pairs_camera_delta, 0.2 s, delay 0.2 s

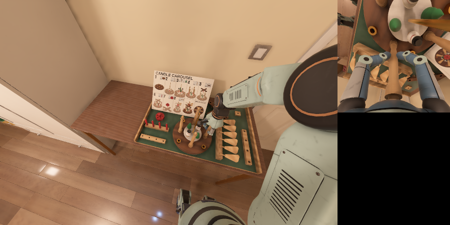R 245 103 682, 1 60 80, 23 -78 58, 14, tips 0 -16 146, 13 8 146, -11 8 146. Base. Camera 744, 0 -59 -80

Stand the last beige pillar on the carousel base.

position x=+0 y=+4 z=+7 rotation rx=+0.1 ry=+0.0 rz=+0.0 grip=-13 thumb thumb_x=+0 thumb_y=+1 thumb_z=+0 index index_x=-1 index_y=-1 index_z=-1 middle middle_x=+1 middle_y=-1 middle_z=+0 | base forward=+0 left=+0 turn_left=+0.0
